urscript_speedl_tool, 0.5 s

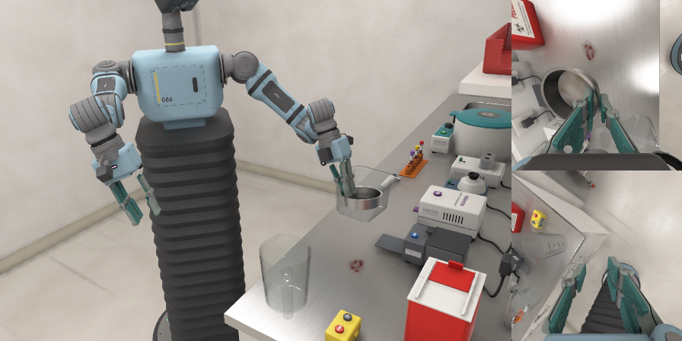R -265 446 792, 33 94 -4, -94 33 -1, 36. L 225 547 1032, 28 91 -29, -63 41 66, 9. Camera 708, -2 42 91, 100 5 0

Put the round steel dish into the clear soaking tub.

speedl(in_tool([0.000, 0.000, 0.000, 0.00, 0.00, 0.00]), a=5) # right
rq_move(179) # right
speedl(in_tool([-0.163, 0.062, -0.074, -0.15, -0.36, -0.93]), a=5) # left
rq_move(255) # left
